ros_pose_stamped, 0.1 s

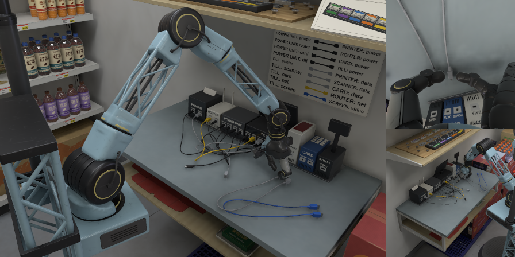R 765 -64 31, 16 -5 -99, 23 97 -1, 23, tips 0 -24 157, 30 124 157, 0 22 160, -30 125 157. Base. Camera -126 -818 851, 47 73 -49, 85 -53 2
pose: {position: {x: 0.7648, y: -0.0639, z: 0.0313}, orientation: {x: 0.113, y: 0.990, z: -0.014, w: 0.085}}
gripper: {position: 0.0229}
thumb: {thumb_x: 0.0000, thumb_y: -0.0242, thumb_z: 0.1574}
index: {index_x: 0.0303, index_y: 0.1242, index_z: 0.1575}
middle: {middle_x: 0.0000, middle_y: 0.0220, middle_z: 0.1597}
ring: {ring_x: -0.0303, ring_y: 0.1246, ring_z: 0.1572}
base: {forward: 0.0000, left: 0.0000, turn_left: 0.000}

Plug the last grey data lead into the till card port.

pose: {position: {x: 0.7571, y: -0.0646, z: 0.0151}, orientation: {x: 0.109, y: 0.990, z: -0.014, w: 0.085}}
gripper: {position: 0.0230}
thumb: {thumb_x: 0.0000, thumb_y: -0.0241, thumb_z: 0.1575}
index: {index_x: 0.0303, index_y: 0.1249, index_z: 0.1570}
middle: {middle_x: 0.0000, middle_y: 0.0225, middle_z: 0.1597}
ring: {ring_x: -0.0303, ring_y: 0.1239, ring_z: 0.1577}
